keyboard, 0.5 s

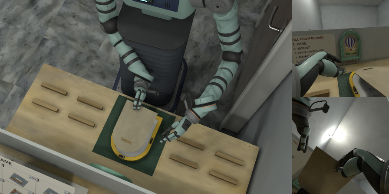R 15 1475 559, -22 2 -97, -1 -100 -1, 0, tips 12 36 103, 17 45 105, 3 45 105. L 120 1462 445, -76 64 -10, 18 36 92, 6, tips 14 -42 103, 17 -79 107, 4 -41 105. Base. Camera 1577, 3 92 38, 100 -3 0

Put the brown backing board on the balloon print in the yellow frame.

R> d3 s2 L> z5 thumb -2 18 8 index 1 -9 -3 middle -1 -5 4
